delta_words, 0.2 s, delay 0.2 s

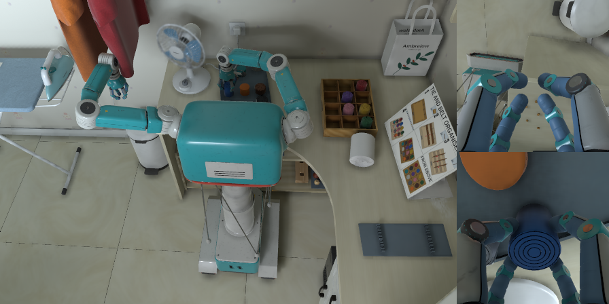R -105 1556 1533, 0 100 1, -90 0 -43, 44, tips 0 -28 123, 30 0 123, 0 30 123, -28 0 123. L -607 1423 1375, -1 100 -1, -73 0 68, 20, tips 0 17 123, 17 0 123, 0 -17 123, -17 0 123. Base. Camera 1621, -6 81 58, 100 7 0

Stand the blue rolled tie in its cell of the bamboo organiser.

R right 17 up 60 near 3 tipaway 0 close 15t500514495i482500493m500480493r516500494 L right 0 close 1i500500500m500500500r501500500 B500500500
